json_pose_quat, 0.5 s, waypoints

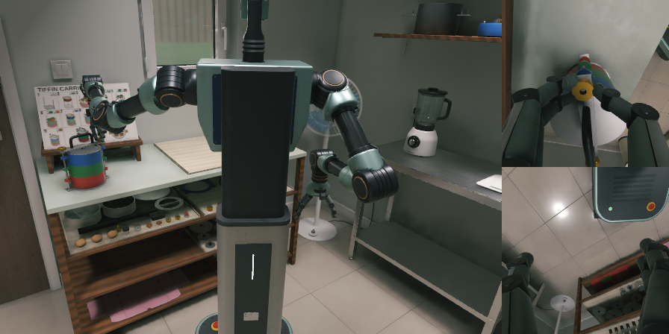R 162 -267 794, 0 0 -100, 0 100 0, 126, tips 0 -75 146, 12 74 147, -12 74 147. L 503 628 993, 0 0 -100, -77 -64 0, 16, tips 0 17 145, 12 -16 146, -12 -18 146. Base. Camera -982 80 1465, 92 -7 -38, -7 -100 3
{"right": {"position": [0.162, -0.267, 0.794], "rotation": [0.001, 0.000, -1.000, 0.000], "gripper": 0.126, "thumb": [0.000, -0.075, 0.146], "index": [0.012, 0.074, 0.147], "middle": [-0.012, 0.074, 0.147]}, "left": {"position": [0.503, 0.628, 0.993], "rotation": [0.000, 0.906, -0.423, 0.000], "gripper": 0.016, "thumb": [0.000, 0.017, 0.145], "index": [0.012, -0.016, 0.146], "middle": [-0.012, -0.018, 0.146]}, "base": [0.000, 0.000, 0.000]}

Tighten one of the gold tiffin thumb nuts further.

{"left": {"position": [0.503, 0.629, 0.994], "rotation": [0.001, 0.907, -0.421, -0.001], "gripper": 0.031, "thumb": [0.000, 0.025, 0.145], "index": [0.012, -0.024, 0.146], "middle": [-0.012, -0.025, 0.146]}}
